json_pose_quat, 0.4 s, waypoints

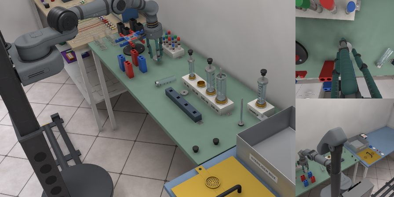R 707 119 48, 2 1 -100, 71 -71 0, 52. Base. Camera -55 -1439 1069, 31 73 -60, 87 -48 -13
{"arm": {"position": [0.707, 0.119, 0.048], "rotation": [0.003, -0.924, -0.383, -0.012], "gripper": 0.052}, "base": [0.000, 0.000, 0.000]}

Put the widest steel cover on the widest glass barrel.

{"arm": {"position": [0.724, 0.018, 0.167], "rotation": [0.001, -0.898, -0.438, -0.025], "gripper": 0.041}}
